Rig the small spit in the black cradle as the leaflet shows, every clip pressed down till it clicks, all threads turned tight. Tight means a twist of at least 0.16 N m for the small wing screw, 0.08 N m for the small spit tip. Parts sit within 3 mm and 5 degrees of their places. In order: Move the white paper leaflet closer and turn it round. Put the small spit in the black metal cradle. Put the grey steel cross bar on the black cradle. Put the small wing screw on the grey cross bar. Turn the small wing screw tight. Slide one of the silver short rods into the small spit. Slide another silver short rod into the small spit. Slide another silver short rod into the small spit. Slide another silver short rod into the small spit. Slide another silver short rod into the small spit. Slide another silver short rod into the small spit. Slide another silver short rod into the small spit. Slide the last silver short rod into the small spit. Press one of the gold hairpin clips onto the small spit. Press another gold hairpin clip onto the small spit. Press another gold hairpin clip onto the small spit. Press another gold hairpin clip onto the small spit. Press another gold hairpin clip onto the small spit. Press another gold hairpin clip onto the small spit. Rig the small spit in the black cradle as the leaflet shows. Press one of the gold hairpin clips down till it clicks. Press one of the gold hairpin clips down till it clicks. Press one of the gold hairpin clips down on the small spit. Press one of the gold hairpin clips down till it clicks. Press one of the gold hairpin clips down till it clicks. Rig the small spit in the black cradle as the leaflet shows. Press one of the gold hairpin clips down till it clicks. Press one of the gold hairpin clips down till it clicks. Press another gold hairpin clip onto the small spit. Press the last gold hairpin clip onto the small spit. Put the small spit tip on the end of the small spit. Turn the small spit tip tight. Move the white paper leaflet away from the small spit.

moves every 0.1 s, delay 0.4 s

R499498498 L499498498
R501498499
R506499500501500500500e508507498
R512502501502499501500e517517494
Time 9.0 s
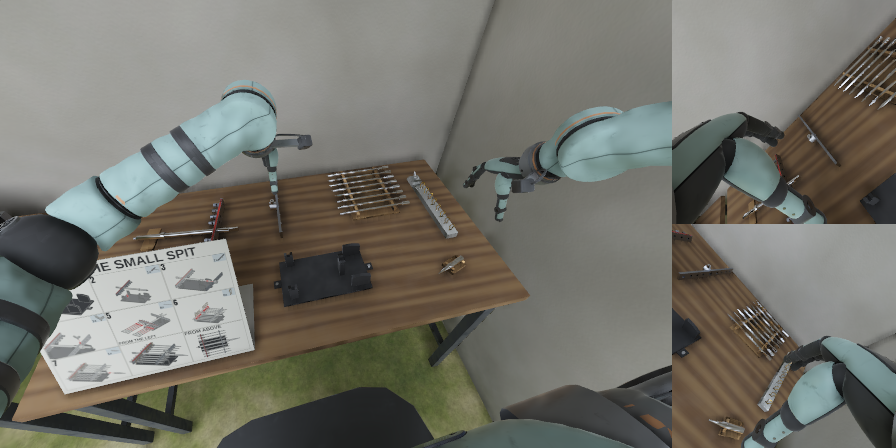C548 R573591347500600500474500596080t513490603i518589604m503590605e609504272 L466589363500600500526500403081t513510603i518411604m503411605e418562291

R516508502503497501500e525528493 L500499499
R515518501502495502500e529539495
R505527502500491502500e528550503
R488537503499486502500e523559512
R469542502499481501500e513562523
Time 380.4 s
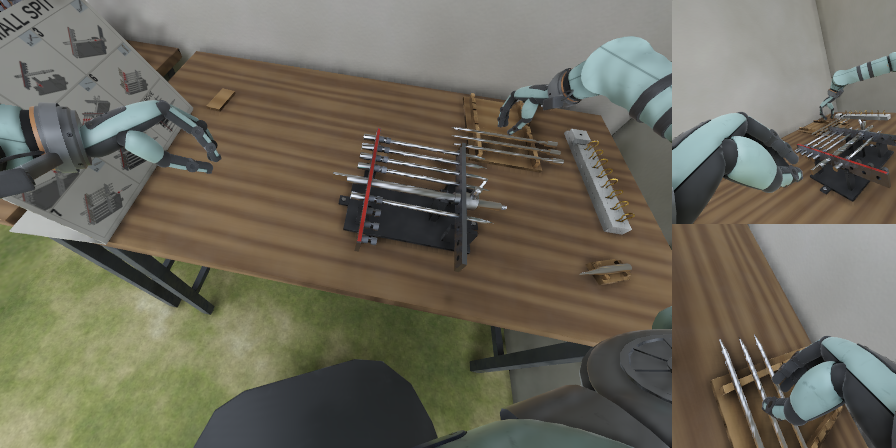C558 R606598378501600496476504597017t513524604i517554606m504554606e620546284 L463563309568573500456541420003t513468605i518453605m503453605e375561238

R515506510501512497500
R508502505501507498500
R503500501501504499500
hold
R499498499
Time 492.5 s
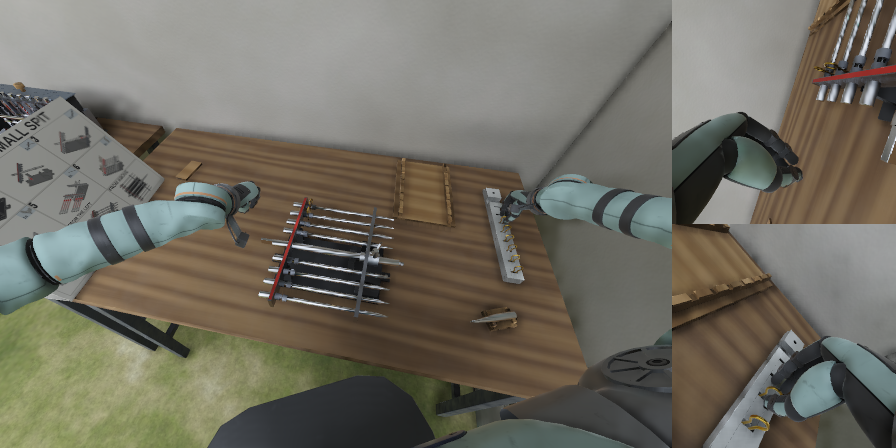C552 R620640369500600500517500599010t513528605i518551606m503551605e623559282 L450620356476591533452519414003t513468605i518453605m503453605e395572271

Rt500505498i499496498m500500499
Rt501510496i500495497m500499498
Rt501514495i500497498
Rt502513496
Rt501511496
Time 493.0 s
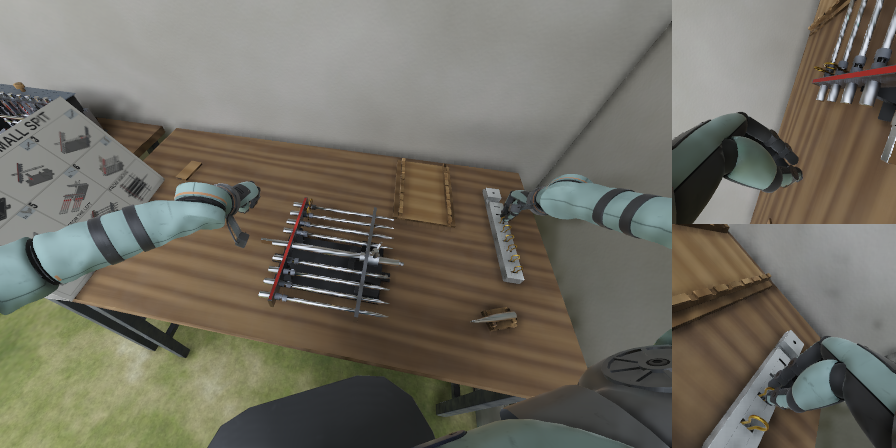C552 R620640369500600500517500599000t513532605i518544606m503545606e623559282 L450620356476591533452519414003t513468605i518453605m503453605e395572271

hold
hold
R499496498
R499493499
R499486499
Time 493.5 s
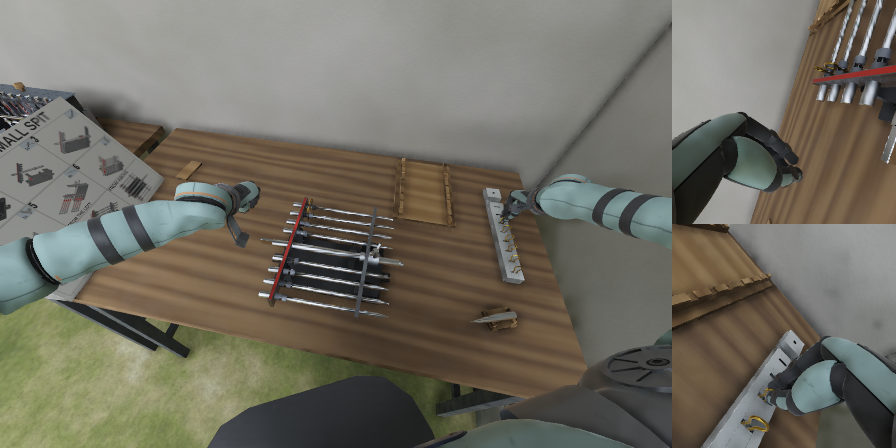C552 R620640369500600500517500599000t512533605i518543606m503545604e623559282 L450620355476591533452519414003t513468605i518453605m503453605e395572271

R497479498501500500500
R493471498501499500500
R489465497500497500500
R481462497500494500500
R472464497500491500500
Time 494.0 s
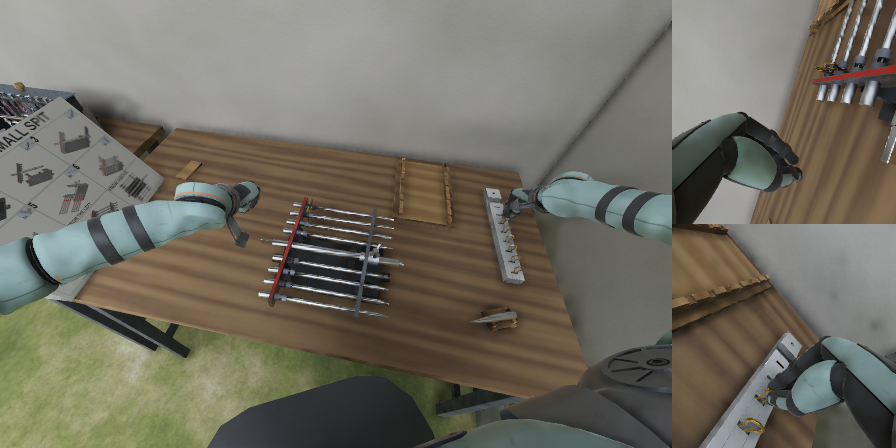C552 R620637369500600500517500599000t512533605i518543606m503545604e623557282 L450620355476591533452518414003t513468605i518453605m503453605e395572271

R463474495500488500500
R455484494500486500500
R451492494499484500500
R448497494499483501500
R446498494500483501500
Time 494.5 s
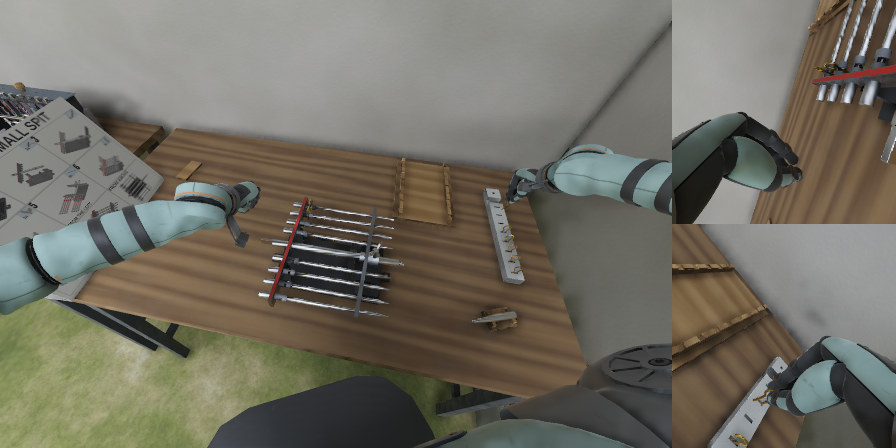C552 R612620368500600501508499600000t512533604i518542605m503546605e625546279 L450620356476591533452519414003t513468605i518453605m503453605e395572271

R447498494500483500500t503510497i500497498m500497499
R447498494500482500500
R447498494500482501500
R447498493500482501500
R447499493500483500500
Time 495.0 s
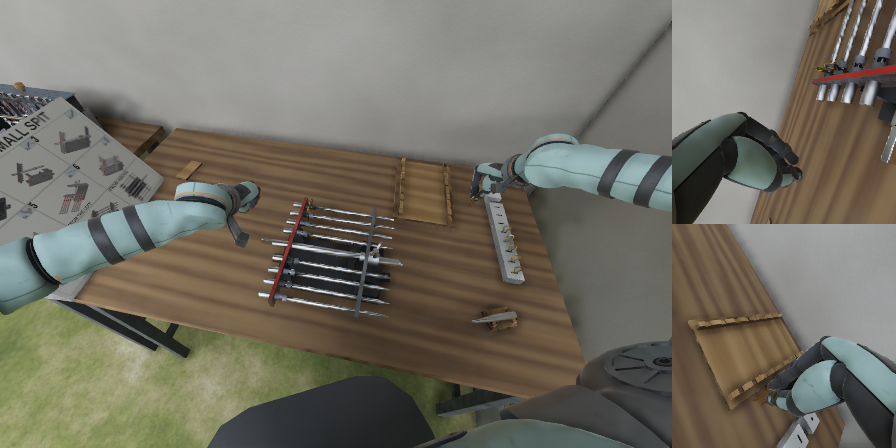C552 R585616365500600500478500598000t512533604i518542605m503546605e624547282 L450620356476591533452518414003t513468605i518453605m503453605e395572271

R447499494500483500500
R447498494500482501500
R447498494500482501500
R447498494500482500500
R447498493500482500500
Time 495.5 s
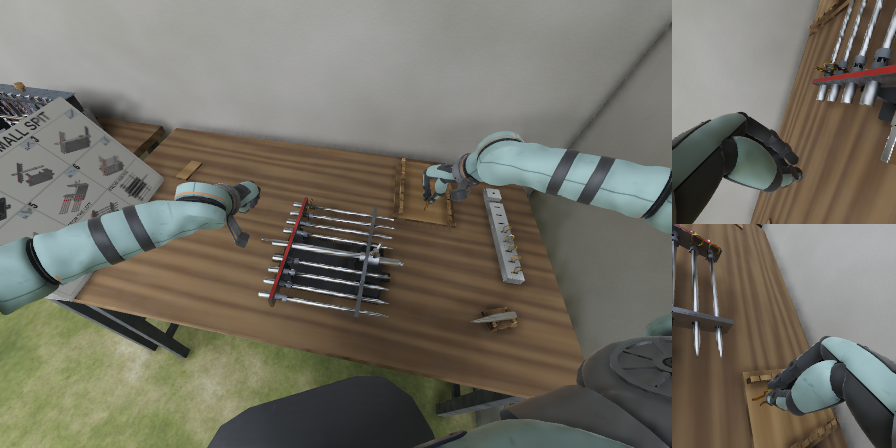C552 R556616362501600500447500585000t512532605i518542605m503546605e618556291 L450620356476591533452519414003t513468605i518453605m503453605e396572271

R447498493500482501500
R448498494500482501500
R448499494501482500500
R448498494501483500500
R449498493500483500500
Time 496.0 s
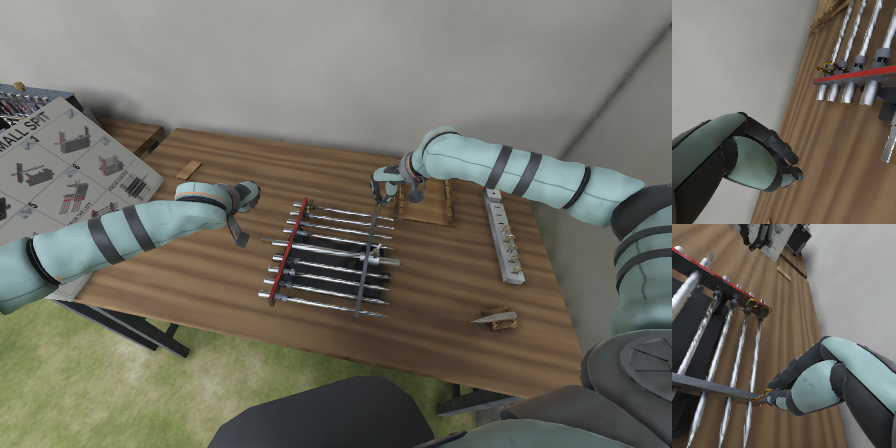C552 R526616359501600500421500561000t512532605i518542605m503546605e604565303 L451620355476591533452518414003t513468605i518453605m503453605e396572271

R453500494500485500500
R460502495500489501500
R472504496500493501500
R483506497501496500500
R492506498
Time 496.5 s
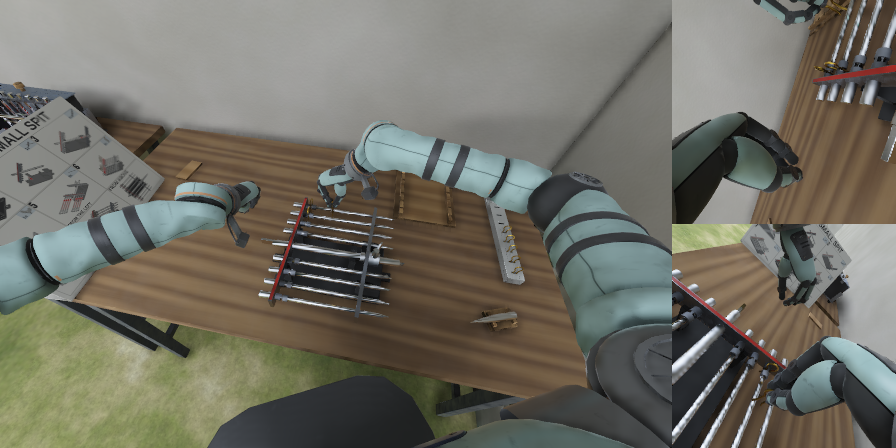C552 R497616356501600500405501530000t512532605i518542605m503546605e583571314 L451620355476591533452519414003t513468605i518453605m503453605e396572271

R498504499
R501502499
hold
hold
hold
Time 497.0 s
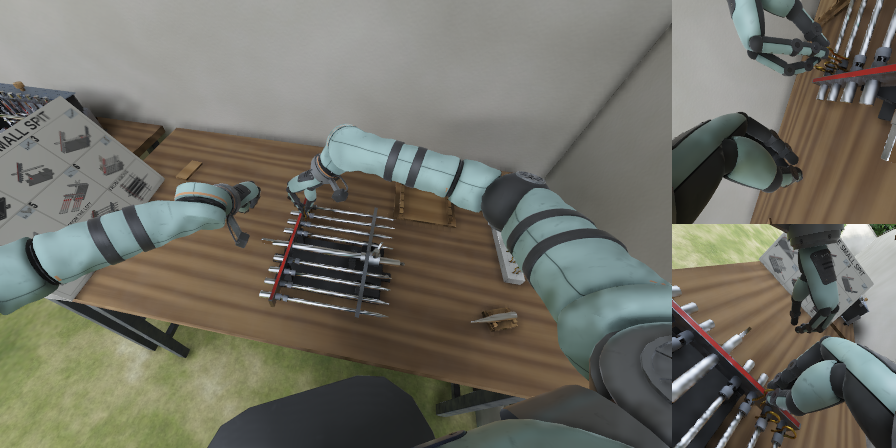C552 R483620355501600500402501518000t512532605i518542605m503546605e570574317 L451620355476591533452519414003t513468605i518453605m503453605e396572271

hold
hold
R501499498
hold
R501498499
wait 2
R500499498500502501500t503513495i499496498m501496498
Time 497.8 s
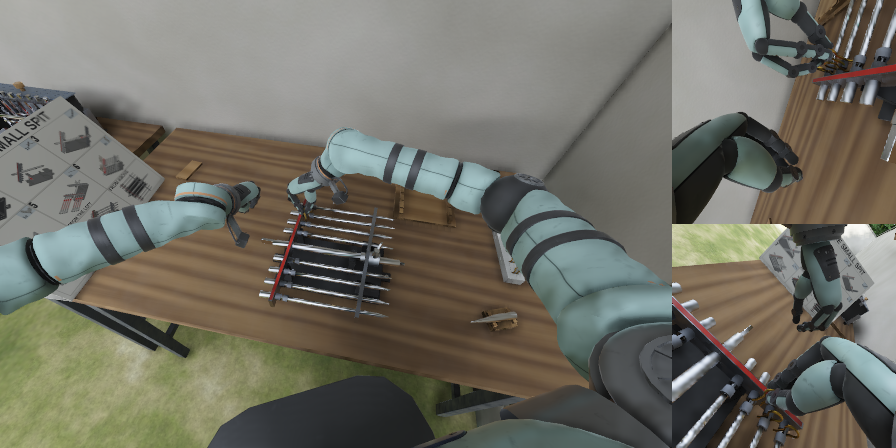C552 R483621355500600501402500518000t512532605i518542605m503546605e570574317 L451620355476591533452519414003t513468605i518453605m503453605e396572271

R500499498500504501500t503519492i499493496m501494497
R500499498500506501500i499492496
R500500498500507502500t503519492i499492496
R500501498500507502500i499492496
R500502498500505501500
R500504498
